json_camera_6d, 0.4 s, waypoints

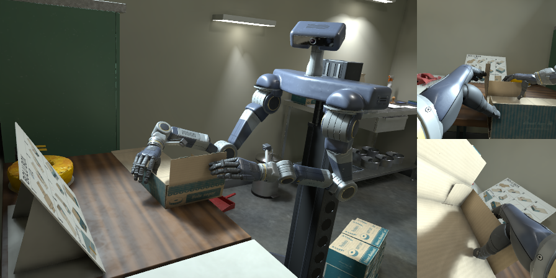R -212 148 1157, -14 97 -22, -8 -23 -97, 93, tips 16 -7 123, 20 96 127, 4 106 125, -12 107 122, -28 104 102. L 35 113 1124, -92 29 27, 38 45 81, 96, tips 15 9 124, 21 -103 125, 4 -104 125, -12 -104 122, -28 -102 104. Base. Camera 1358, 8 -95 -29
{"right": {"position": [-0.212, 0.148, 1.157], "rotation": [0.987, 0.114, -0.113, -0.084, -0.233, -0.969], "gripper": 0.093, "thumb": [0.016, -0.007, 0.123], "index": [0.020, 0.096, 0.127], "middle": [0.004, 0.106, 0.125], "ring": [-0.012, 0.107, 0.122], "little": [-0.028, 0.104, 0.102]}, "left": {"position": [0.035, 0.113, 1.124], "rotation": [-0.113, -0.847, 0.519, 0.376, 0.447, 0.812], "gripper": 0.096, "thumb": [0.015, 0.009, 0.124], "index": [0.021, -0.103, 0.125], "middle": [0.004, -0.104, 0.125], "ring": [-0.012, -0.104, 0.122], "little": [-0.028, -0.102, 0.104]}, "base": [0.000, 0.000, 0.000]}

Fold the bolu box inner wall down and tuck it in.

{"right": {"position": [-0.211, 0.152, 1.157], "rotation": [0.988, 0.113, -0.110, -0.081, -0.237, -0.968], "gripper": 0.096, "thumb": [0.015, -0.008, 0.122], "index": [0.021, 0.102, 0.125], "middle": [0.004, 0.106, 0.125], "ring": [-0.012, 0.106, 0.122], "little": [-0.028, 0.104, 0.102]}, "left": {"position": [0.034, 0.113, 1.124], "rotation": [-0.125, -0.849, 0.513, 0.376, 0.438, 0.817], "gripper": 0.096, "thumb": [0.015, 0.010, 0.124], "index": [0.021, -0.109, 0.122], "middle": [0.004, -0.104, 0.125], "ring": [-0.012, -0.104, 0.122], "little": [-0.028, -0.103, 0.103]}, "base": [0.000, 0.000, 0.000]}
